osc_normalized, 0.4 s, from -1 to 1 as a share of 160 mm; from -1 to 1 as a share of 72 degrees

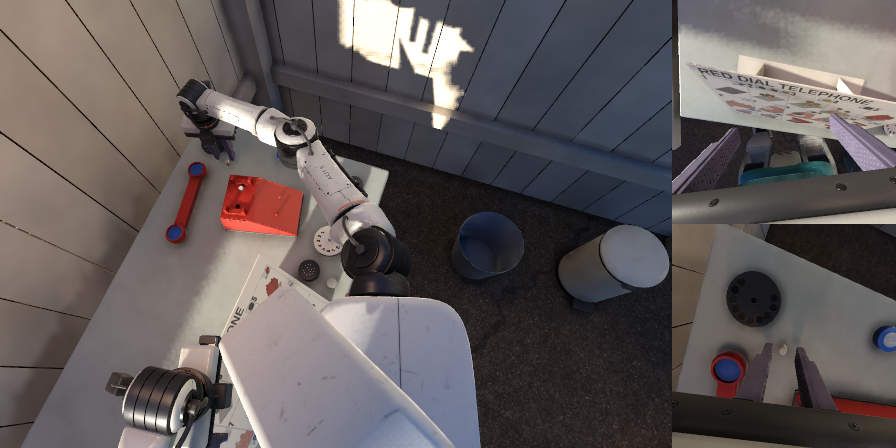R 455 -656 50, 0 0 -100, -100 7 0, 32. L 302 -32 317, 0 0 -100, 0 -100 0, 128. Base. Camera 103 -60 1058, 2 -36 -93, -100 -3 -1

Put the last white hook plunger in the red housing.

[0.000, 0.001, -0.122, 0.003, 0.002, -0.003, 0.50, 0.000, 0.000, 0.000, 0.000, 0.000, 0.000, -1.00, 0.000, 0.000, 0.000]
